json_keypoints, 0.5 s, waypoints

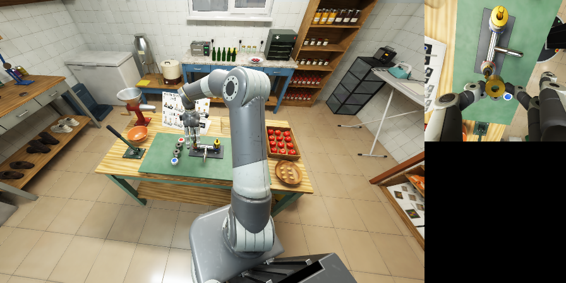R 643 39 245, -4 1 -100, -97 25 4, 35, tips 0 -31 175, 30 103 174, 0 28 178, -30 98 175. Base. Head -19 49. Camera 14 131 896, 62 -21 -75, -33 -94 0
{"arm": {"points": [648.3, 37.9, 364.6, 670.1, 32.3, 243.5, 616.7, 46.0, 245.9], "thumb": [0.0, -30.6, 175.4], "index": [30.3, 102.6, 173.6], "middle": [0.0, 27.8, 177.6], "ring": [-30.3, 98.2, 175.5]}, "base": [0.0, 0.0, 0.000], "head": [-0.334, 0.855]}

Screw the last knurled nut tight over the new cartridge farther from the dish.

{"arm": {"points": [667.2, 26.8, 358.2, 682.1, 22.6, 237.5, 643.0, 32.7, 239.0], "thumb": [0.0, -11.4, 168.6], "index": [30.3, 108.6, 169.6], "middle": [0.0, -1.4, 166.6], "ring": [-30.3, 98.9, 175.0]}, "head": [-0.332, 0.857]}
